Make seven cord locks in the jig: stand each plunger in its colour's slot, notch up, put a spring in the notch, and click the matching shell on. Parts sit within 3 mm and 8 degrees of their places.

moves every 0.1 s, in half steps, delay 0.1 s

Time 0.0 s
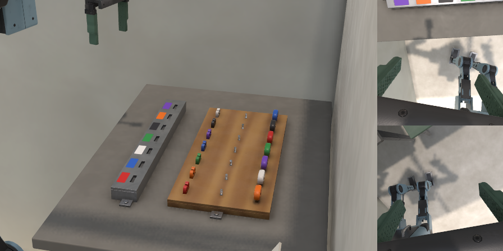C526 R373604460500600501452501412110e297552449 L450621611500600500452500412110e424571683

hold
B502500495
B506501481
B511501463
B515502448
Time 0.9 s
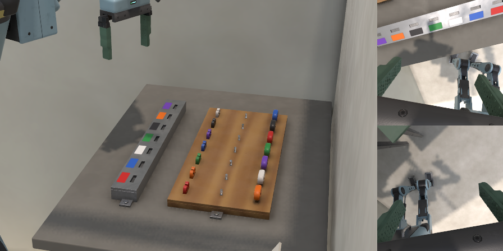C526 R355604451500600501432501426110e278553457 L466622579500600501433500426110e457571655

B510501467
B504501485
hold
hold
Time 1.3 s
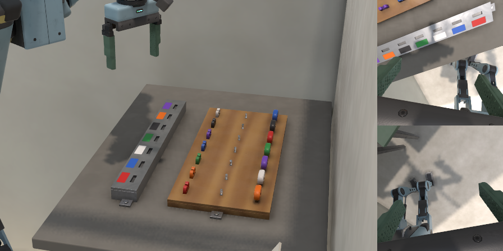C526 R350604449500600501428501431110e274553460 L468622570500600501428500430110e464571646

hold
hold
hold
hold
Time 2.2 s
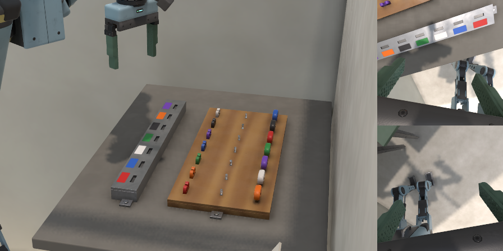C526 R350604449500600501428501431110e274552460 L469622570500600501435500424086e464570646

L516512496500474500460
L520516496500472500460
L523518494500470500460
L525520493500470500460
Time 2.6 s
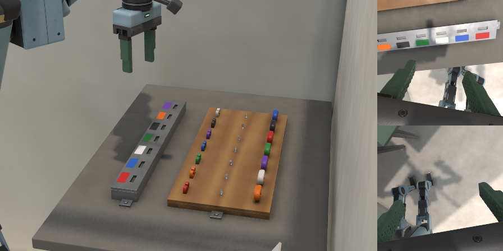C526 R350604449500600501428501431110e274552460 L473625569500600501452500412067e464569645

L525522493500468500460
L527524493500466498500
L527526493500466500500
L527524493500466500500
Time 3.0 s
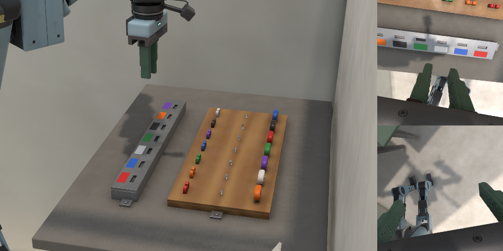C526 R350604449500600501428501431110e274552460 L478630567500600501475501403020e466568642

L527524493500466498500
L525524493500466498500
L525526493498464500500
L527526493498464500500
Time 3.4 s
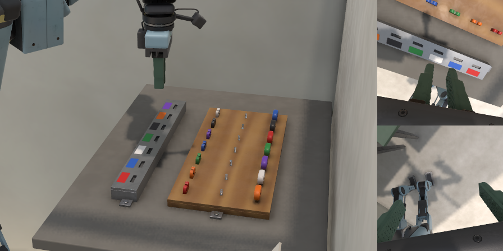C526 R350604449500600501428501431110e274552460 L484635566500600501501501400020e467567639

L528526495500464500500
L526526495500462500500
L523526494500462500500e506488479
L523526494500464500500
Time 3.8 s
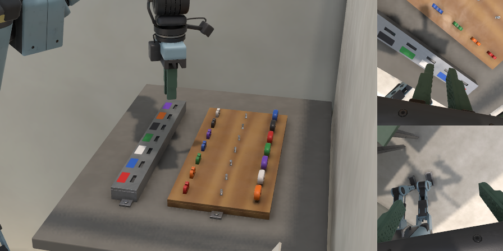C526 R350604449500600501428501431110e274552460 L490641565499600500529500404020e469566635

L523526494500464498500
L523528494500464498500
L523528494500464500500
L524530496500464500500
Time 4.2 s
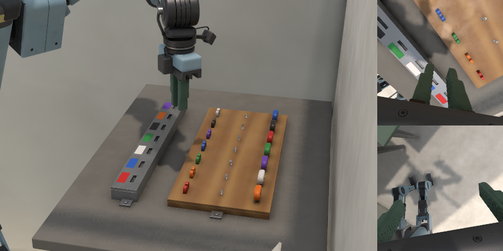C526 R350604449500600501428501431110e274552460 L496648563500600500556501417020e471565630

L522530496500464500500
L520530496500466500500
L520530494498466498500
L518532494498468498500
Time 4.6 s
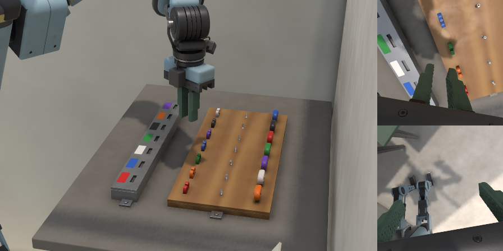C526 R350604449500600501428501431110e274552460 L500654562499600500574501433020e474565625

L516532496500468500500
L516534496500470500500
L514532497500470500500
L510530499500472500500
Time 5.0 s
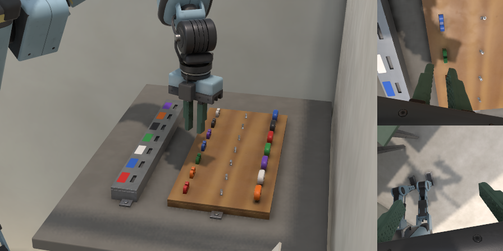C526 R350604449500600501428501431110e274552460 L503661561500600500588500452020e476567621

L506526499500474500500
L504524500500474500500
L502520500500476500500
L502516498500480498500
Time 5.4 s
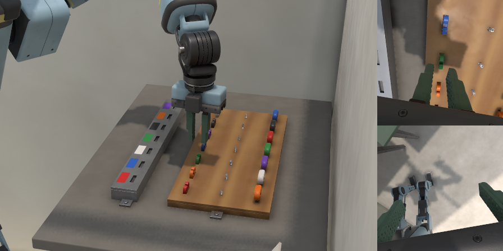C526 R350604449500600501428501431110e274552460 L504666561499600500596501471020e478568617

L500516500500488498500
L498516500
L500510500
L500504500
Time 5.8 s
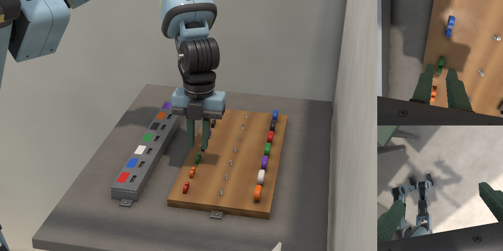C526 R350604449500600501428501431110e274552460 L504670561500600500598500478020e478568616

L500502500
hold
hold
hold
L500514498500498502500
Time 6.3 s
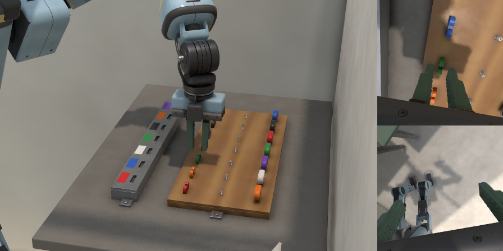C526 R350604449500600501428501431110e274552460 L504670561500600500598500478020e478568616

L501530494500496502500
L502532496
L500522498
L500512500
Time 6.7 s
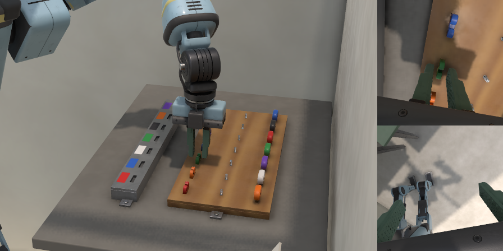C526 R350604449500600501428501431110e274552460 L505676560499600500598501480020e480571613

L500506500
hold
L500502500
L500500500500500500480
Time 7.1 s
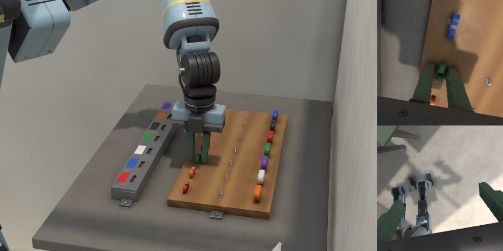C526 R350604449500600501428501431110e274552460 L505677560499600500598501480020e481571612

hold
L500500500
hold
hold
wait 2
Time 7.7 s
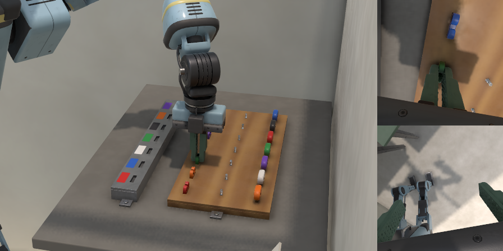C526 R350604449500600501428501431110e274552460 L505677560499600500598501480007e481571612

hold
L500498500
L500488500
L498474502
L487456511
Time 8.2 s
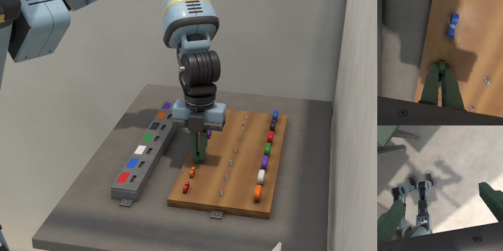C526 R350604449500600501428501431110e274552460 L504673560499600500598501480007e480570614

L474448523
L452458541e465468556
L431478559500500502500e460470564
L420492568e456474567
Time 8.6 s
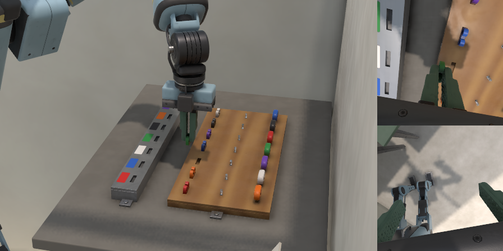C526 R350604449500600501428501431110e274553460 L495666569499600500598500480007e473564625

L420500568e455476559
L433512557e467484537
L454520539e482488518
L476524520e498498504
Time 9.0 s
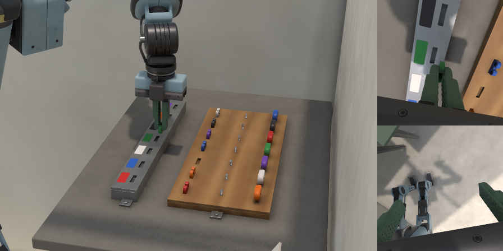C526 R350604449501600501428501431110e274553460 L480668581499600500598501480007e466560634

L493520507e506504497
L498512502e506504497
L500506500e504504500
hold
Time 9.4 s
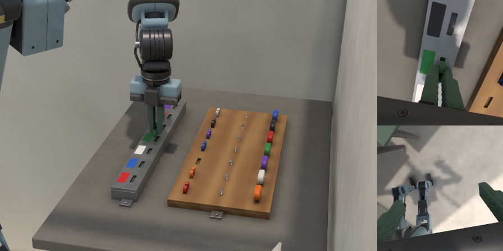C526 R350604449500600501428501431110e274552460 L480671582499600500598501480007e467561634

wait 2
L502502502
L502506502
L502506502
L502504500
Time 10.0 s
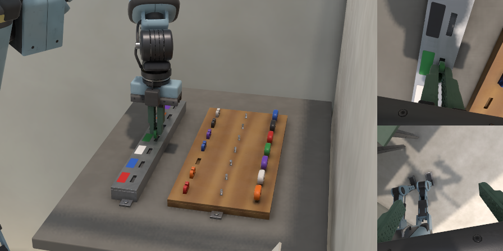C526 R350604449500600501428501431110e274552460 L480672582499600500598501480007e467562634

L500506500
L500508500
L500510500
L500510500
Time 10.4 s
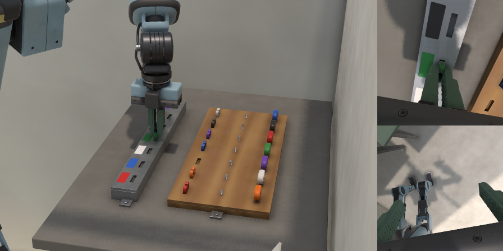C526 R350604449500600501428501431110e274552460 L480673582499600500598501480007e468563633

hold
hold
hold
L500500500498500500513
hold
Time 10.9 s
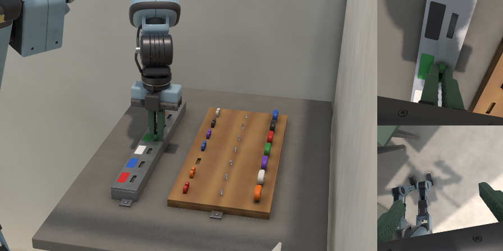C526 R350604449500600501428501431110e274552460 L480674582499600500598501480007e468563633

L500500500500500500500
hold
L500492500
L500478500
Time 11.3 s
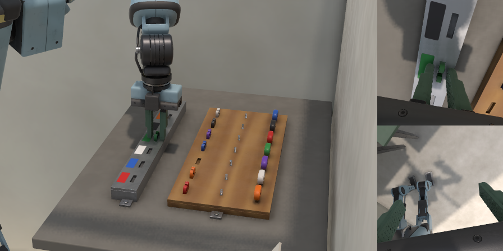C526 R350604449500600501428501431110e274552460 L480674582499600500598501480020e468563633

L512472497
L533476493
L557486488
L573494485
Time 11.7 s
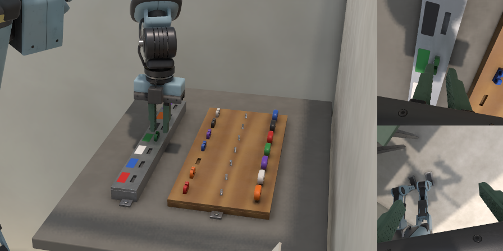C526 R350604449501600501428501431110e274552460 L485669581499600500598501480020e467563635

L581500482
L583500482e528526477
L571504485e524518476
L555508489e520518478
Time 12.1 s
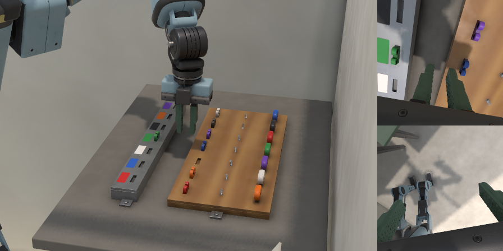C526 R350604449500600501428501431110e274552460 L502668577498600499598501480020e473569631

L535514493e517520486
L516516496
L504512500500500498500
L500508500
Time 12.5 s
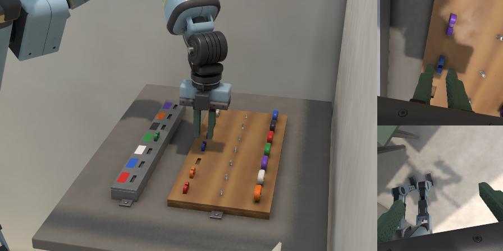C526 R350604449500600501428501431110e274552460 L508671575499600499598501480020e476572629

hold
L500502500
hold
hold
L498512500
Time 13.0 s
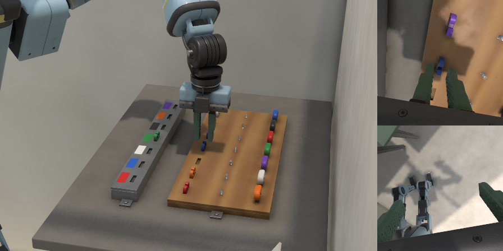C526 R350604449500600501428501431110e274552460 L508672575499600499598501480020e476572628

L498522500
L500522500
L502516500
L500510500
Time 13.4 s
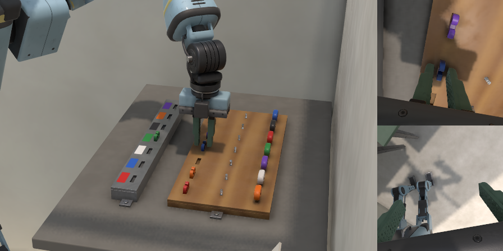C526 R350604449500600501428501431110e274552460 L508676575499600499598501480020e477573627

L500506500
hold
hold
L500500500500500500480
hold
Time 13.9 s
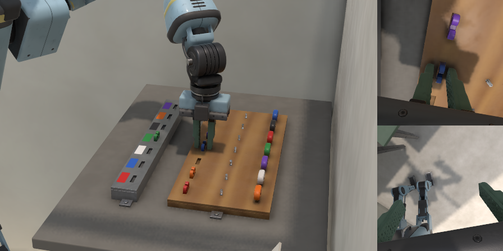C526 R350604449500600501428501431110e274552460 L508677575499600499598501480020e477574627

hold
hold
L500498500
L500486500
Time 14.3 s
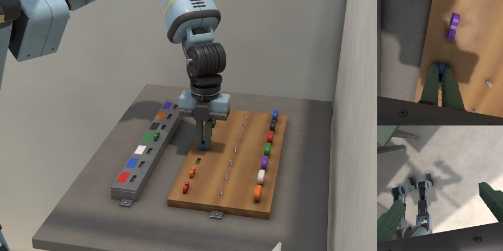C526 R350604449500600501428501431110e274552460 L508677575499600499598501480007e477574627

L498474498
L487458491
L474450480
L450460463
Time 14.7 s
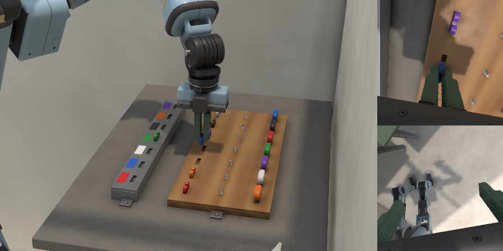C526 R350604449500600501428501431110e274552460 L505669573499600499598500480007e475569628

L428478447
L416492440
L416496438
L416500438e503478443
